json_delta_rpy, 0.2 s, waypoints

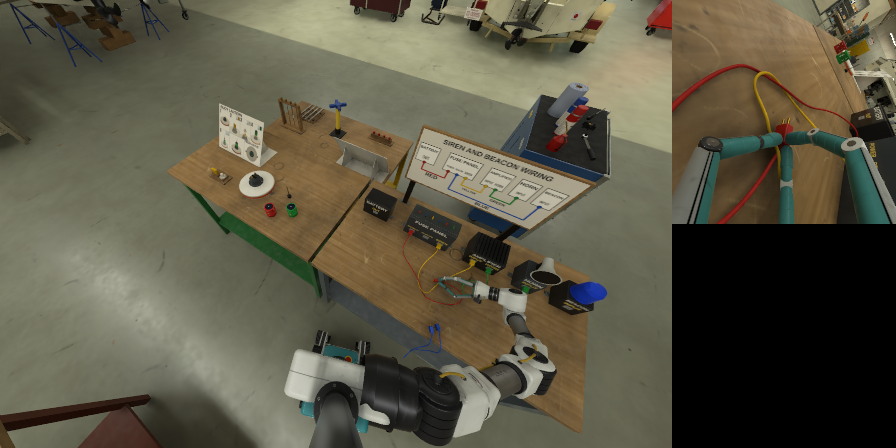R 512 -421 21, 25 85 -47, 90 -1 44, 6, tips 0 -9 199, 8 4 198, -7 8 198. Base. Camera 42 2 1124, 52 13 -84, 22 -97 -1

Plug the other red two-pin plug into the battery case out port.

{"arm": {"position": {"x": -0.1, "y": 1.0, "z": 3.0}, "rotation": {"roll": 0.0, "pitch": 0.1, "yaw": 0.1}, "grip": 0.00, "thumb": {"thumb_x": 0.0, "thumb_y": 1.0, "thumb_z": -1.0}, "index": {"index_x": -3.0, "index_y": -1.0, "index_z": -1.0}, "middle": {"middle_x": 1.0, "middle_y": -5.0, "middle_z": -1.0}}, "base": {"forward": -0.1, "left": 0.0, "turn_left": 0.0}}
